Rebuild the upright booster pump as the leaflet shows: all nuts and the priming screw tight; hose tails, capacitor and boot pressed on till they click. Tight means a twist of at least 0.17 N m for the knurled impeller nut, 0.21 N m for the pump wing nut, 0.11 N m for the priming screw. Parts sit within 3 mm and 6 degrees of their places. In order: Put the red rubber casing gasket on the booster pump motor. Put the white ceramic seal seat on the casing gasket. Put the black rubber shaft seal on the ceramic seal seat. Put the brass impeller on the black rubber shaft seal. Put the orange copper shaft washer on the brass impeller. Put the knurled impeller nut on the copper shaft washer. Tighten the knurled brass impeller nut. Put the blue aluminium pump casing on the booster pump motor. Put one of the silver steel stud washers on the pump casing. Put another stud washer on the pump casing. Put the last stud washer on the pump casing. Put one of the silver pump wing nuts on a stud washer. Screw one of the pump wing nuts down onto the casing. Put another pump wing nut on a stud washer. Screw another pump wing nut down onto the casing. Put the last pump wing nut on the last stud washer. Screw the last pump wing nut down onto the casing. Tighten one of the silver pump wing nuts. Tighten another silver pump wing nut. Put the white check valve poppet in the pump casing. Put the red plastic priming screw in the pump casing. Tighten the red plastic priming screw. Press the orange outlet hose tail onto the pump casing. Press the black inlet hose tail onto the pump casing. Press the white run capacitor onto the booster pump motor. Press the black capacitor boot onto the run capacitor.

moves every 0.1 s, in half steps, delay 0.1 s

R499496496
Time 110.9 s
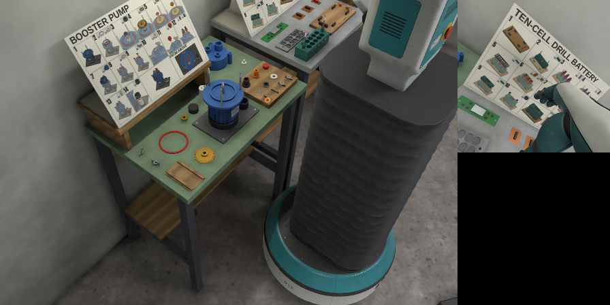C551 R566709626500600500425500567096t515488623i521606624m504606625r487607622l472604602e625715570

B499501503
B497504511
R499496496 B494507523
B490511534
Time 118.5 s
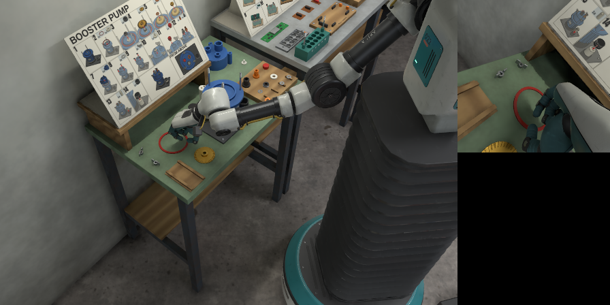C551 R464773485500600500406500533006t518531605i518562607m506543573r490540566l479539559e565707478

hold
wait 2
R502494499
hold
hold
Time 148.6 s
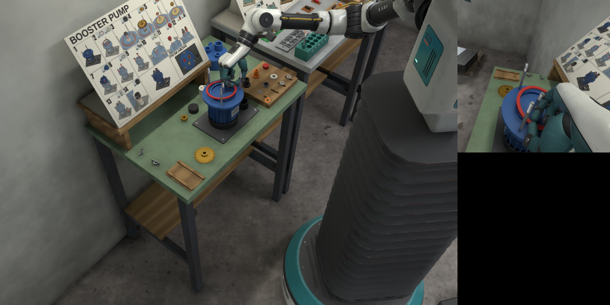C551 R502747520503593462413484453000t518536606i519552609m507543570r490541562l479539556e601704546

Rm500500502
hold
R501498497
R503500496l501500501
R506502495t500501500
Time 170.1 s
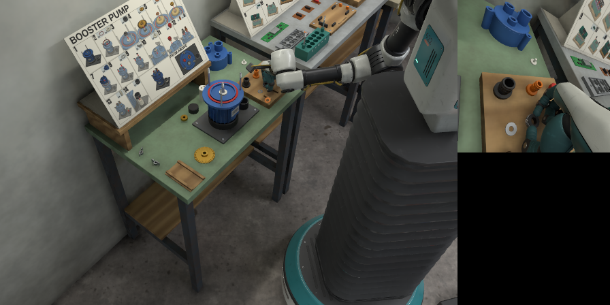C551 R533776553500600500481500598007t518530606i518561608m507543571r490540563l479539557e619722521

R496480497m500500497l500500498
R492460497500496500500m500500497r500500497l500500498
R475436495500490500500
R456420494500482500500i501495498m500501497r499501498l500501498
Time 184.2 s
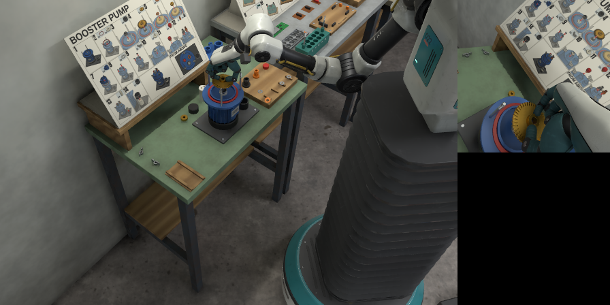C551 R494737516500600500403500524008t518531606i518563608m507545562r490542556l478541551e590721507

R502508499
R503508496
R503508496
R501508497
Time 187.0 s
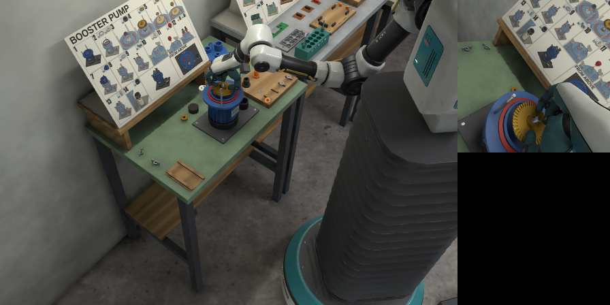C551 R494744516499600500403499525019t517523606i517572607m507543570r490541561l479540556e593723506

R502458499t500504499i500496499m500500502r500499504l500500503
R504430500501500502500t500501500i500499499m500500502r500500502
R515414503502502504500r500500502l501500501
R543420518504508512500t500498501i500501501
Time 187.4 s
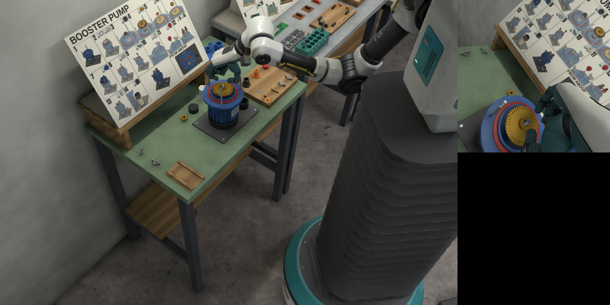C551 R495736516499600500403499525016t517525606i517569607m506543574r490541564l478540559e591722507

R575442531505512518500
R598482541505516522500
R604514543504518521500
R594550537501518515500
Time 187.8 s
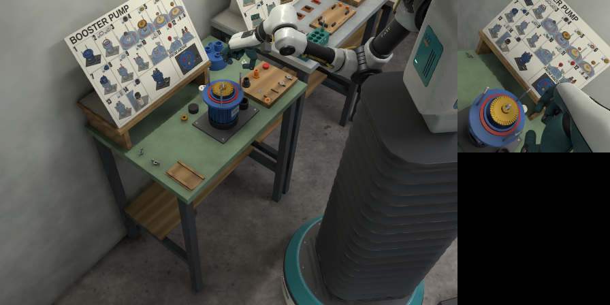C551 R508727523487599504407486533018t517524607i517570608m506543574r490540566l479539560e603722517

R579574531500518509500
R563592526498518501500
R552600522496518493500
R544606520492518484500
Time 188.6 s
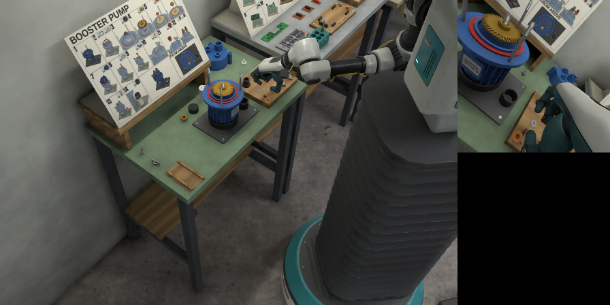C551 R531761533495600501416495554018t517524607i517570608m506543574r490540566l479539560e634719524

R508544503498506492500
R502524499
R499508498
hold
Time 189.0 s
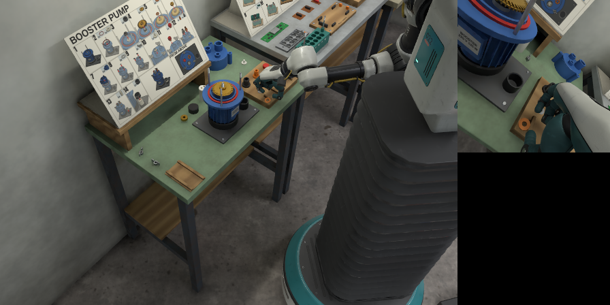C551 R533770534500600500418500557018t517524607i517570608m506543574r490540566l479539560e634720522

hold
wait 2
R496498497
hold
hold
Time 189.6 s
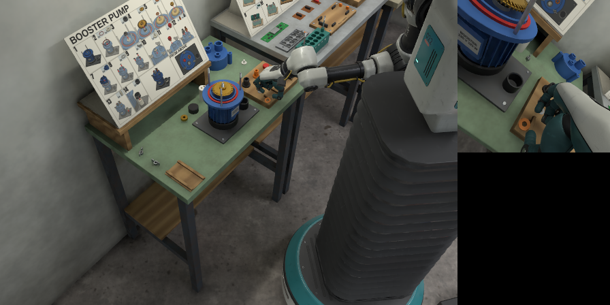C551 R533770534500600500418500557018t517524607i517570608m506543574r490540566l479539560e634720522

hold
R498504496t501505500i501495500
R500512496
R500516496i500495500
R499514498t500502500i500495500
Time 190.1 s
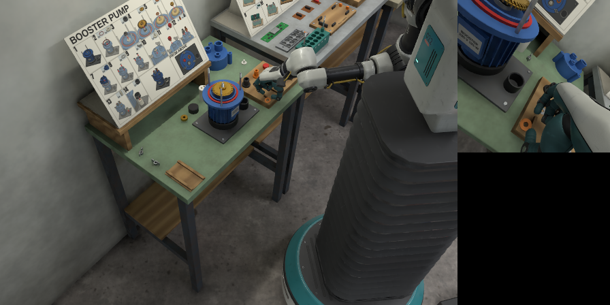C551 R533771534500600500418500557013t517527607i518566608m506543574r490540566l479539560e634721521

R499508498i500495500
Rt500502500i501495500
Rt500503500i501495500
Rt500504500i501495500
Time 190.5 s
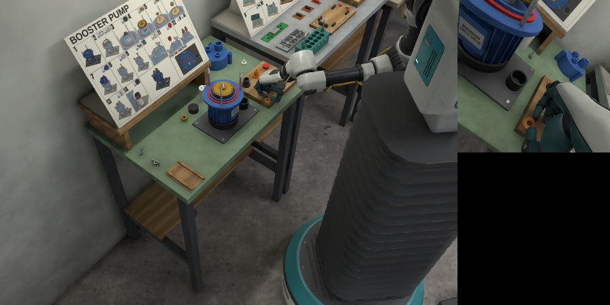C551 R533773533500600500418500557007t517530607i518560608m506543574r490540566l479539560e634721520

Rt500504500i500495500
Rt500504500i500495500
R498502496t500504499i500495499
R498506496
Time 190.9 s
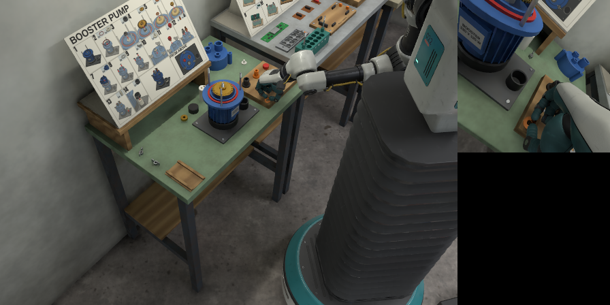C551 R533773533500600500418500557000t518534607i519554608m506543574r490540566l479539560e634721520

R499508498t500503500
R499506498t500503500i500499500
R499506498t500503500
R499498498t500504500
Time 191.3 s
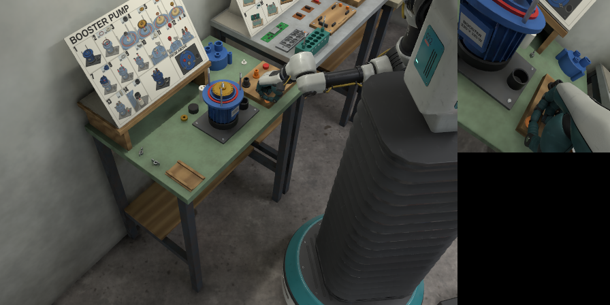C551 R533775533500600500418500557000t518538606i519551608m507543574r490540566l479539560e634722519

Rt500504500
Rt500502500
Rt500502498i501497498m500500499r500500499l500500499
Rm500500497r500500497l500500497
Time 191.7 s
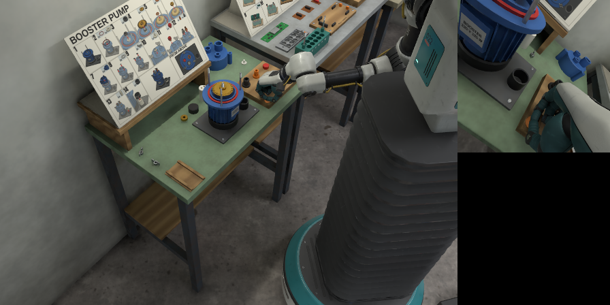C551 R533775533500600500418500557000t518540607i519552608m507543574r490540566l479539560e633722519

hold
Rt501505498i501494497m500500497r500500497
R497498499t501509495i501490494m500500497r500500497l500500498
R495500498t501510495m500500497l500500498
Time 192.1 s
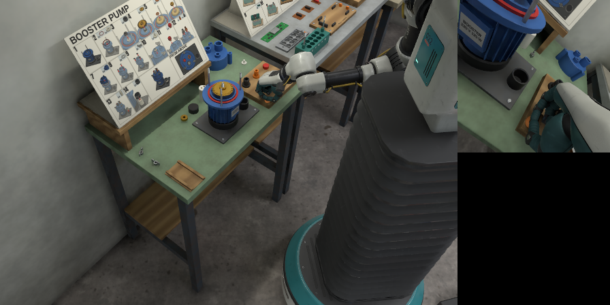C551 R533775533500600500418500557000t518540606i520551608m507544571r491540563l479539557e633722519

R493502499m500500497r500500497l501501498
R493504499t502512493i501489492m500500497r500500497l501501498
R492502502t501510495i500491494m500500497l500501498
R493502504t502512493i501489492m500500497r499501498l500500498
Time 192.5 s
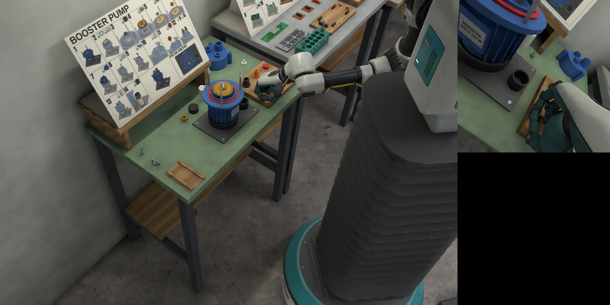C551 R532775533500600500418500557000t518540606i521551608m507544567r491540560l479540554e632722519

R490500507t502514492i502487491m500500497r499501498l500501498
R489498506t502513492m500501498
R489498506t503514491r500502499
R491498505i503486490m500501500
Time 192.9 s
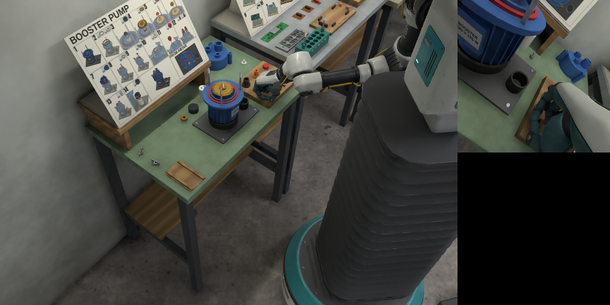C551 R530775535500600500418500557000t517540606i520551608m507544564r490541557l479541552e631722519

R493498504t502512493i502488492
Rt502511494r500501499l500500499
Rt502510495i502490494m500500499
hold
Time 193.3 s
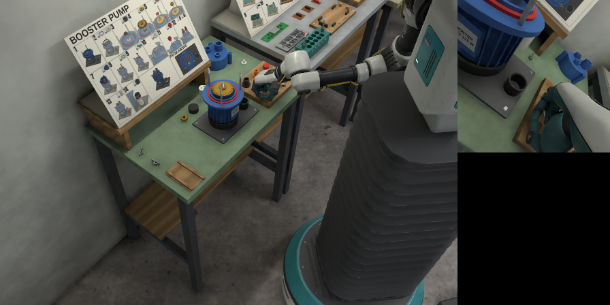C551 R529775536500600500418500557000t517541606i520550608m507545563r490542557l479541552e630722520

Ri502490493
Rt502509495i502493494
Ri502492494m500500501l500500501
R502498499t502508496i502493495
R504498500t501506498i501495497
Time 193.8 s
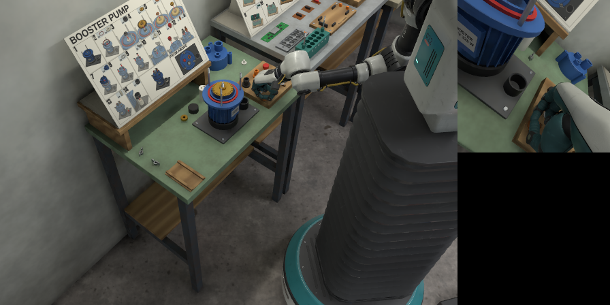C551 R529775536500600500418500557000t517541606i519550608m507545563r490543556l478541551e630722520

R505498502t501504498i501496497
R504502503t501503499i500497498
Rm500500501r500500501
R501502502i501496498r500499502l501500501
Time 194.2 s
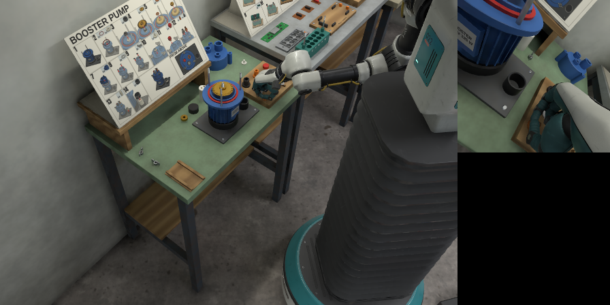C551 R530775536500600500418500557000t517541606i519551608m507545563r490543556l478541551e630721521

R499502503m500500502
R496502505l501499501
R492502506
R490502507
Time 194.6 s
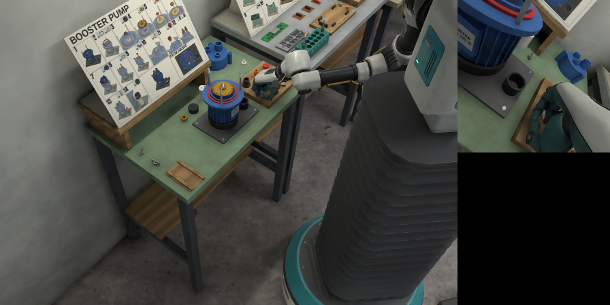C551 R529775536500600500418500557000t517541606i520551608m507545565r490542558l479541553e630721521

R489502508t501503499r500500501l500500501
R488502506m500499501
R488502506
R489502506
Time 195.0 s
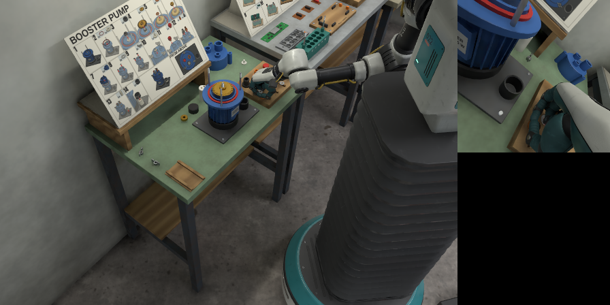C551 R527775538500600500418500557000t517540606i520551608m507544566r490542559l479541554e628721522

R490502507m500500501r500500501
R490500507i500498498l500500501
R492500506
Rm500500501
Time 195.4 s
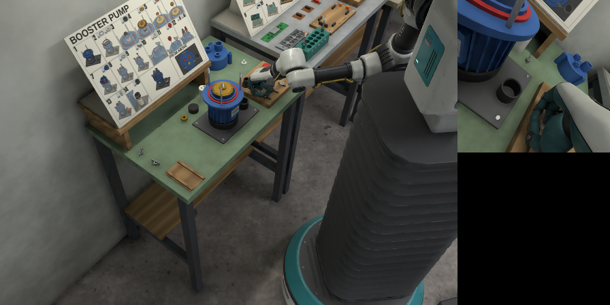C551 R525775539500600500418500557000t518540606i519551608m507544567r490542560l478541554e626721523

Rt500502500r500499500
hold
hold
hold
R497500499
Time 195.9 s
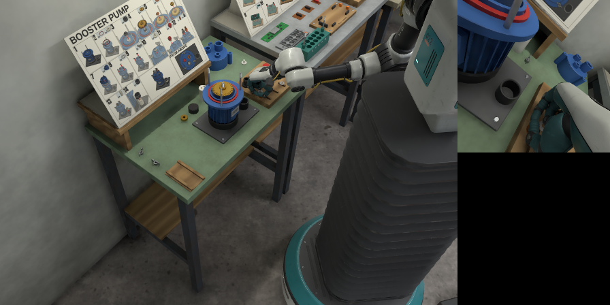C551 R525775540500600500418500557000t517541606i519551608m507544568r490541560l478541555e626721523

R496502500
R494502501
R492502502
R492500502
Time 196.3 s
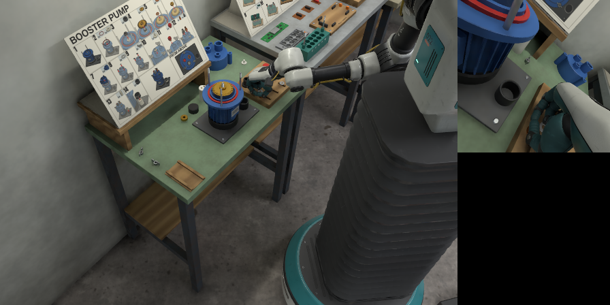C551 R524776540500600500418500557000t517541606i519552608m507544568r490541560l478541555e625721523

R492500502
R492500502
R492500502
hold
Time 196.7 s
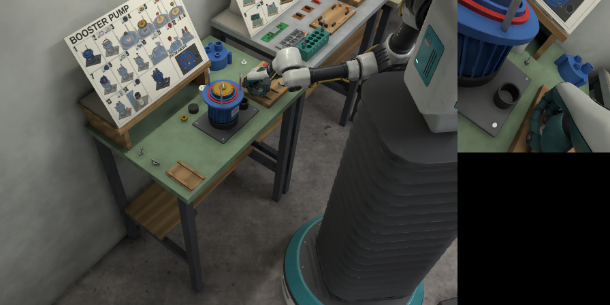C551 R523776541500600500418501557000t517541606i519552608m507544568r490541560l478541555e623721523

hold
hold
hold
R499488498t500501500i500498499m500500501r500500501
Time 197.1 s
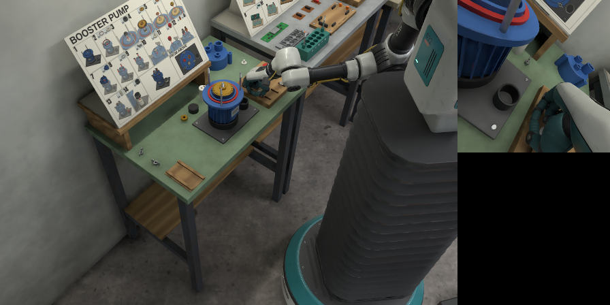C551 R522776541500600500418501557000t517541606i519552608m507544568r490541560l478541555e623722523

R501478497t500495501i499506500m500500502r500500502l501499502
R511470494t500488502i498514500m500499504r500499505l501498503
R522472491t500486500i498517500m500499504r500499505l501499503
R528478488t500489500r500499503l500499502
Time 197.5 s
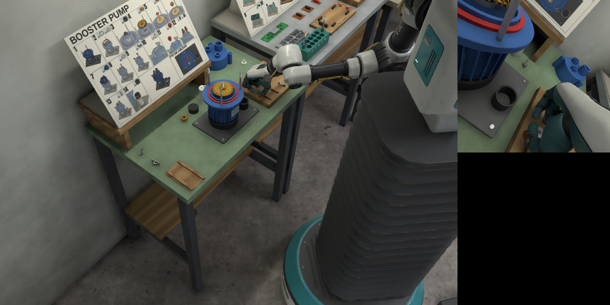C551 R524772540500600500418500557004t517533607i518561608m507543571r491540564l479539557e624721524

R528486488t500494500m499501503r500500502l500500502
R518492491t500497500
hold
hold
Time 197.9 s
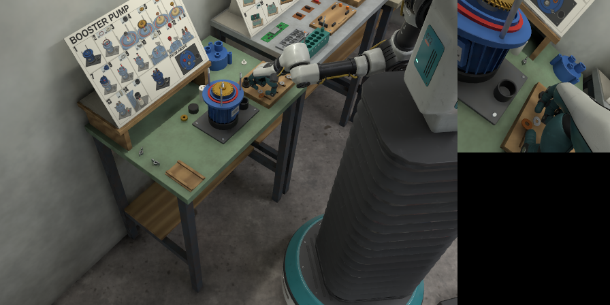C551 R528770539500600500418500557017t517525607i517570608m506544574r491540566l479539559e629720525

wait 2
R498504501500514500500
R498508501501530502500
R498512501501542502500
R497510499502542499500
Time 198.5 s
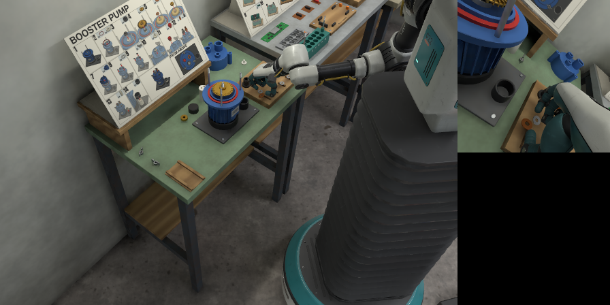C551 R528771539500600500423500564018t517524606i517570608m506544574r491540566l479539559e628721523

R497516499502532499500
R497520499500518500500
R499516498
R499506498500502500500
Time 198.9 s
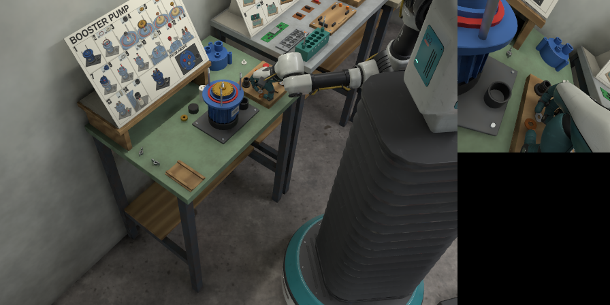C551 R528775539500600500438500579018t517524606i517570608m506544574r491540566l479539559e624724516

R498500501
R493498504
R490496503
R488496504
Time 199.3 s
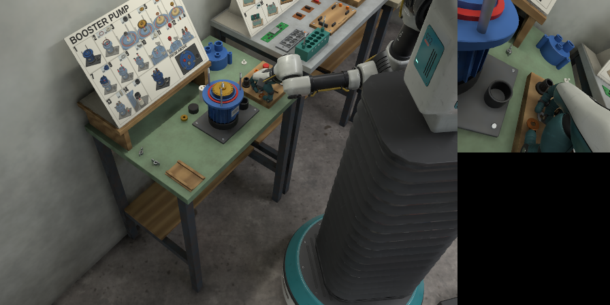C551 R527776540500600500439500579018t517524606i517570608m506544574r491540566l479539559e623724515

R490496503
R492498502
R501496497
R508496494
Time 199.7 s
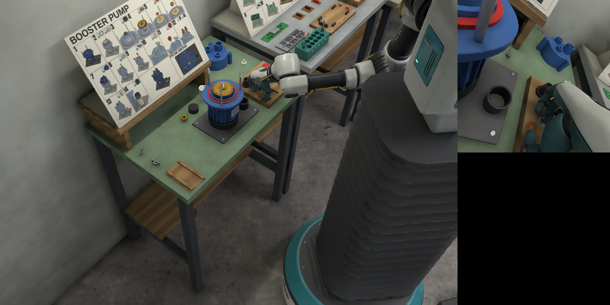C551 R525776541500600500439500579018t517524606i517570608m506544574r491540566l479539559e621724516

R510496493
hold
hold
hold
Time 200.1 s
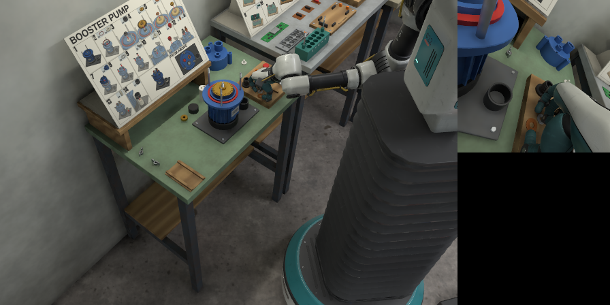C551 R526776540500600500439500579018t517524606i517570608m506544574r491540566l479539559e622724516

hold
R504498498500502500500
R505500497500506500500
R505502497
R501504497
R499504498
